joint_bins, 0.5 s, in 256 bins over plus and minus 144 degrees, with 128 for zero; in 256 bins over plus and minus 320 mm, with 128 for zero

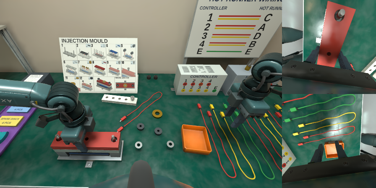R joints 108 69 -115 114 -87 81 -46, 399 -323 142, -1 0 -100, -100 1 1, 38. L joints 103 50 -119 127 -96 70 -15, 345 190 92, 0 1 -100, 100 -2 0, 58. Torso joints 375. Base. Head 0 43. Camera 112 0 529, 73 0 -68, 0 -100 0

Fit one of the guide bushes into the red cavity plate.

128 128 128 128 128 128 128 89 130 129 129 129 130 130 128 162 128 128 128 128 128 128
